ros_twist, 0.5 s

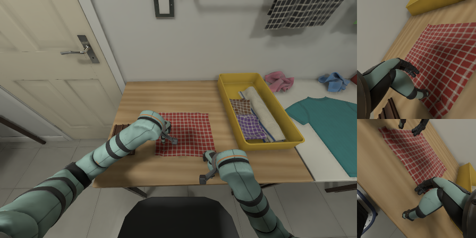R 293 -120 21, -22 -3 -97, 96 14 -23, 58, tips 13 5 105, 18 75 105, 4 74 105. L 416 54 50, -13 2 -99, -96 23 14, 45, tips 12 -10 104, 18 -68 105, 3 -69 105. Base. Head 0 46. Camera 142 0 551, 59 0 -80, 0 -100 0

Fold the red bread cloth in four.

right_twist: {linear: {x: 0.000, y: 0.000, z: 0.000}, angular: {x: 0.00, y: 0.00, z: 0.00}}
right_gripper: {position: 0.057}
right_thumb: {thumb_x: 0.000, thumb_y: 0.000, thumb_z: 0.000}
right_index: {index_x: 0.000, index_y: 0.000, index_z: 0.000}
right_middle: {middle_x: 0.000, middle_y: 0.000, middle_z: 0.000}
left_twist: {linear: {x: -0.062, y: 0.021, z: -0.019}, angular: {x: 0.01, y: 0.05, z: 0.28}}
left_gripper: {position: 0.062}
left_thumb: {thumb_x: 0.000, thumb_y: 0.011, thumb_z: 0.000}
left_index: {index_x: 0.000, index_y: -0.010, index_z: 0.000}
left_middle: {middle_x: 0.000, middle_y: -0.009, middle_z: 0.000}
cmd_vel: {linear: {x: 0.000, y: 0.000}, angular: {z: 0.000}}
head: {pan: 0.00, tilt: 0.00}
